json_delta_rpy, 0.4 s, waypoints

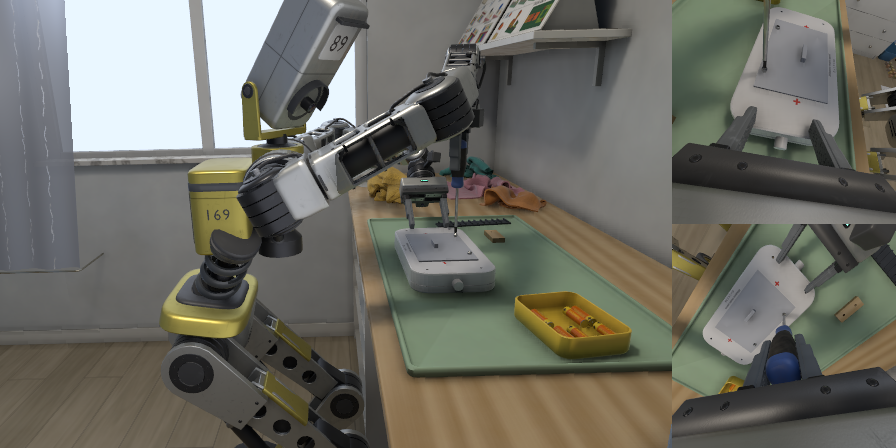R 414 58 214, 0 0 -100, 56 83 0, 29. L 372 142 63, 0 -77 -63, -100 0 0, 70. Base. Camera 136 -999 383, 1 96 -27, 100 -2 -2

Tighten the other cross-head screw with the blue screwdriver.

{"right": {"position": {"x": 0.8, "y": -0.8, "z": -2.3}, "rotation": {"roll": 0.1, "pitch": -0.1, "yaw": 47.2}, "grip": 0.00}, "left": {"position": {"x": -1.3, "y": 0.5, "z": -7.8}, "rotation": {"roll": 1.8, "pitch": 0.0, "yaw": -0.3}}, "base": {"forward": 0.2, "left": 0.1, "turn_left": 0.0}}
